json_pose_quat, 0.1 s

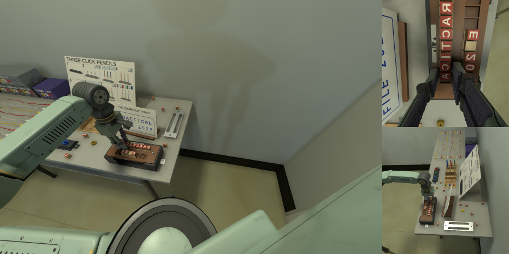R 658 98 860, -1 -1 -100, -83 56 0, 24. Base. Camera 228 -32 1345, 61 -27 -75, -41 -91 0
{"arm": {"position": [0.658, 0.098, 0.860], "rotation": [0.005, 0.467, -0.884, 0.003], "gripper": 0.024}, "base": [0.000, 0.000, 0.000]}

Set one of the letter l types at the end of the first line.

{"arm": {"position": [0.659, 0.101, 0.882], "rotation": [0.004, 0.468, -0.884, 0.003]}}
